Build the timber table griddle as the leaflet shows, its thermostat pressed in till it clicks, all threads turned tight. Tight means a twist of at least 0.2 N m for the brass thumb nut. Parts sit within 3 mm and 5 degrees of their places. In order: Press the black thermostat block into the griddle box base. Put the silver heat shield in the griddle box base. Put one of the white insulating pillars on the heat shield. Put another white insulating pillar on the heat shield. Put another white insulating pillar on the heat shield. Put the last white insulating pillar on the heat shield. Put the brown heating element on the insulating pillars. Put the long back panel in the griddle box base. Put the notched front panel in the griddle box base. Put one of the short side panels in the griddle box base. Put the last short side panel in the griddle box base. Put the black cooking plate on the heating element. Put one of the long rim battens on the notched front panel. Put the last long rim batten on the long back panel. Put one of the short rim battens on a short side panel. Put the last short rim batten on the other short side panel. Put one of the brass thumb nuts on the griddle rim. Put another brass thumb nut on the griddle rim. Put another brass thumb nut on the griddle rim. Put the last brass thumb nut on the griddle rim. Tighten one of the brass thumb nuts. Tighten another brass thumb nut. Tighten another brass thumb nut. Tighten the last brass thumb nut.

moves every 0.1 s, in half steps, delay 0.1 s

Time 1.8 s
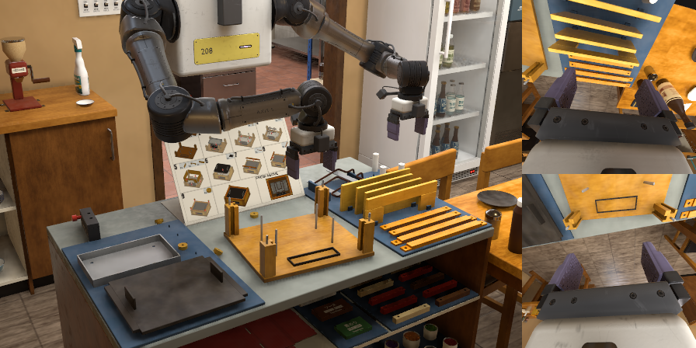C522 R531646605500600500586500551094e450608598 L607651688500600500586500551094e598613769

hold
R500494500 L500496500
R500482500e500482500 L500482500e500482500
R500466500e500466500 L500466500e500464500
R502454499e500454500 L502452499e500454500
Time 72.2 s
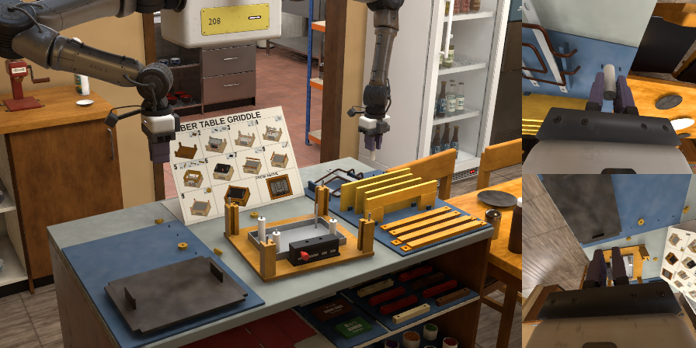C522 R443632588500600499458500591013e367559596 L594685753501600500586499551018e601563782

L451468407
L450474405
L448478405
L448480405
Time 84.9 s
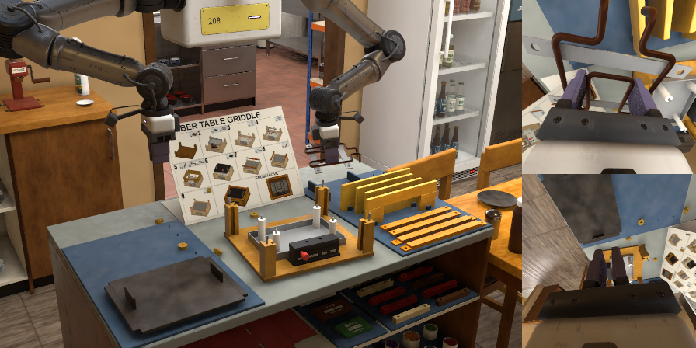C522 R443632588499600499458500591013e367559596 L552672697511599509506508401066e599601752

L472504427500536506500
L472506427500538506500
L470506428500538506500
L470504426500538506500
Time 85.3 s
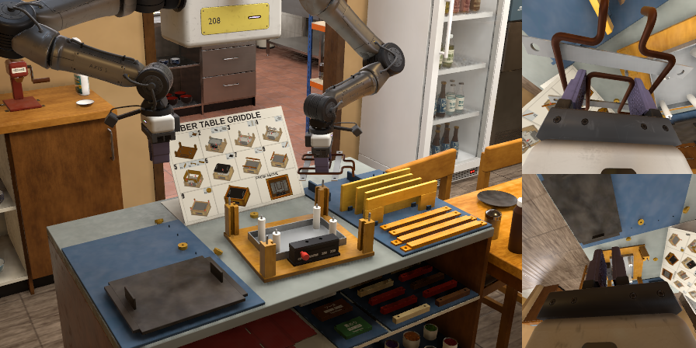C522 R443632588499600499458500591013e367559596 L546674681509599507478509403066e596609739

L470504428500538506500
L472504427499536504500
L470506428499536504500
L470506426497538505500
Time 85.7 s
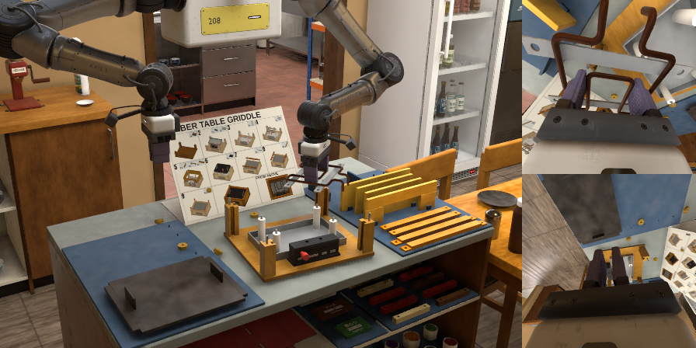C522 R443632588500600499458500591013e367559596 L540675666506600505452507413066e593613724

L472504427497538505500
L473506429497538505500
L470508428497538505500
L470512426497538505500
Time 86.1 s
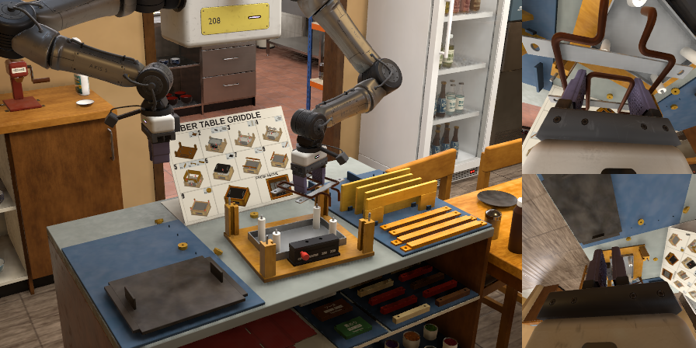C522 R443632588500600499458500591013e367559596 L534677650504600502429504430066e588615709

L472516427497536505500
L475524435497534505500
L478530444497530503500
L483532461498520501500
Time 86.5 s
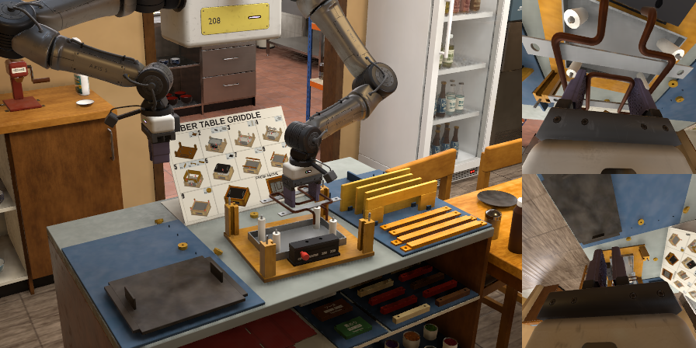C522 R443632588499600499458500591013e367559596 L528682635500600500413500451066e582615695

L491530478498510501500
L498518492
hold
L500498500500500500500
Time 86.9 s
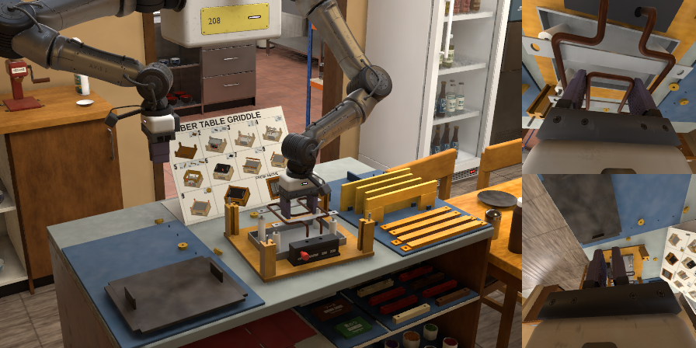C522 R443632588500600499458500591013e367559596 L526687631500600499409500458066e578616690

hold
hold
L501504502502502499500
L501510504
L501512504
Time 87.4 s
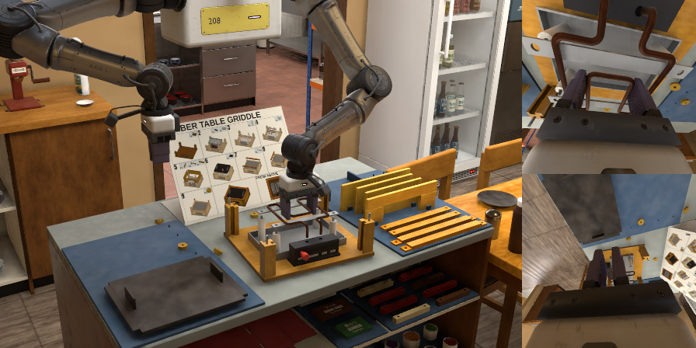C522 R443632588500600499458500591013e367559596 L526688631500600500409500458066e578616690

L501512502
L500512500
L499512498
L500512500
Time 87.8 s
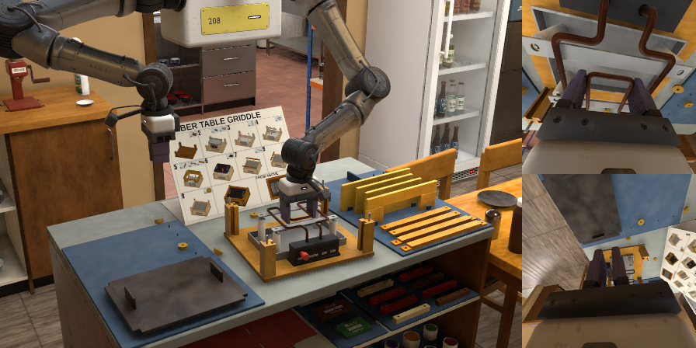C522 R443632588500600499458500591013e367559596 L526691632500600500409500458066e577617690

L500508500
L500504500
hold
hold
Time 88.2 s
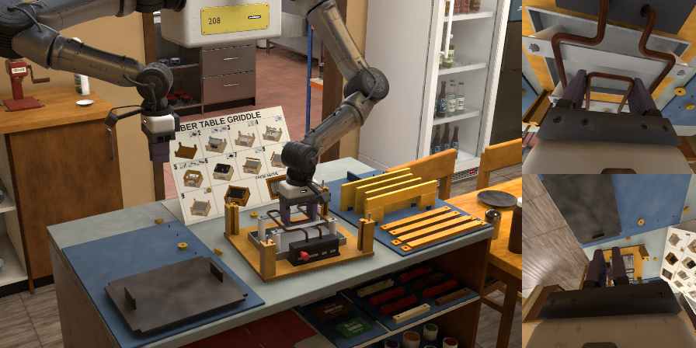C522 R443632588500600499458500591013e367559596 L526692632500600500409500458066e576617690

L500500500500500500510
hold
hold
hold
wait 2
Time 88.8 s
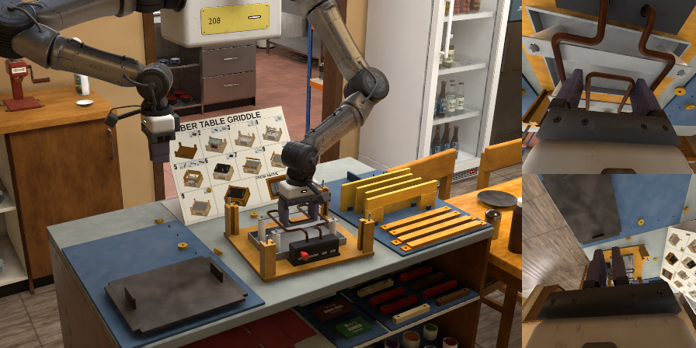C522 R443632588500600499458500591013e367559596 L526692632500600500409500458076e576617690

L500498500
L500488500
L502474499
L503466501
L506466506502496499500
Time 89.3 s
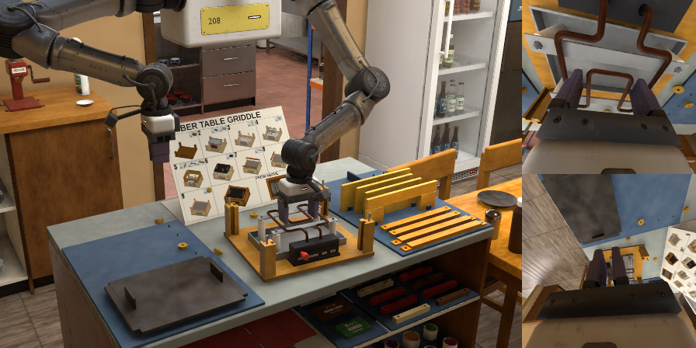C522 R443632588500600499458500591013e367559596 L526690632500600500409500459076e577617690

L516462518502488499500
L528458529500480500460
L541464542500470500460
L546474552500464500460
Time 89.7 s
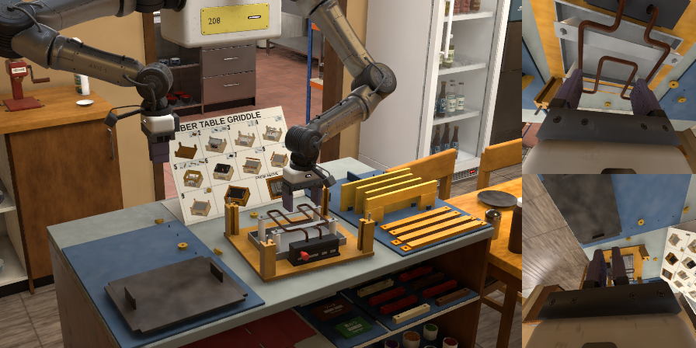C522 R443632588500600499458500591013e367559596 L529681635500600500413500451076e582614694

L549482556500462500500
L551488555500462500500
L551492555500462500460
L551496555500462500468
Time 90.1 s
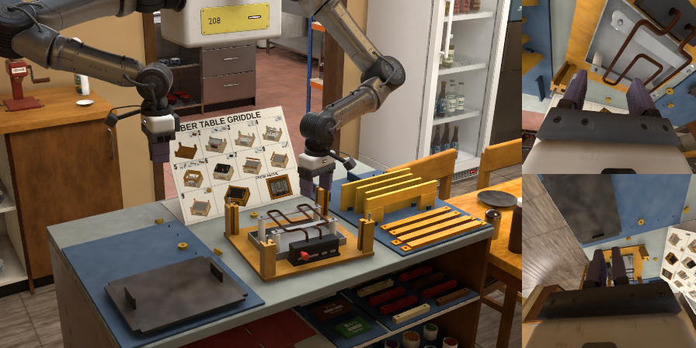C522 R443632588500600499458500591013e367559596 L540677646500600500429500430059e591612707

L551498555502462499500
L551498553502462499500
L551498553500462500500
L551498555500462500500
